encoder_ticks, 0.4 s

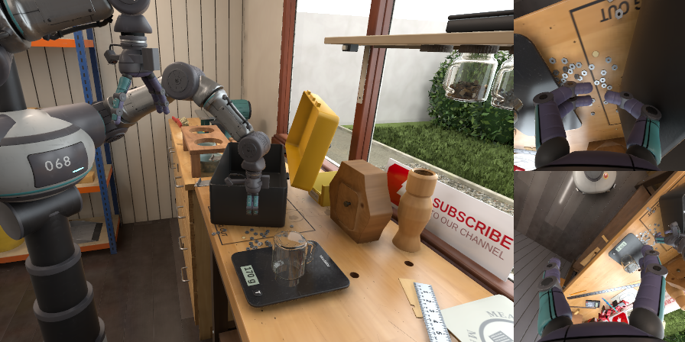R joints 143 -11 55 41 155 106 135, 325 20 357, 0 0 -100, 0 100 0, 83, tips 0 -50 96, 8 49 97, -8 49 97. L joints 124 18 0 77 -15 -47 -69, 400 278 75, 0 1 -100, -43 90 1, 11, tips 0 11 84, 8 -12 85, -8 -12 84. Torso joints 390. Camera 722 -345 462, -42 83 -37, 89 46 3
3672,1918,2679,2518,3810,3252,3585,83,0,-50,96,8,49,97,-8,49,97,3464,2251,2053,2929,1880,1516,1261,11,0,11,84,8,-12,85,-8,-12,84,390

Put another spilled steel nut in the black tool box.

3671,1913,2680,2512,3810,3255,3585,83,0,-50,96,8,49,97,-8,49,97,3483,2297,2032,2950,1863,1526,1229,14,0,14,85,8,-12,84,-8,-12,85,390
